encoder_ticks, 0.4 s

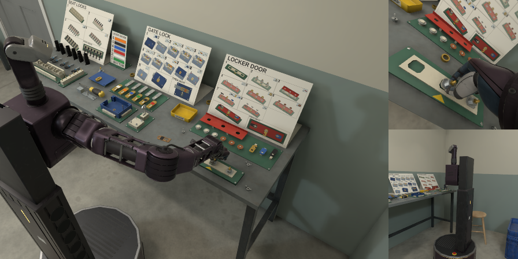R joints 25 96 -51 93 101 -31 1, 404 -486 831, -6 12 -99, 99 -9 -8, 5, tips 14 27 104, 14 51 105, 6 38 52, -9 36 47, -18 35 42. Torso joints 602. Base. Camera -366 -856 1803, 62 38 -68, 52 -85 0
2332,3135,1468,3101,3193,1694,2061,5,14,27,104,14,51,105,6,38,52,-9,36,47,-18,35,42,602,0,0,2048

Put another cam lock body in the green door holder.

2297,3169,1440,3178,2962,1816,2267,0,15,36,101,15,43,103,6,37,53,-9,36,47,-18,34,43,601,0,0,2048
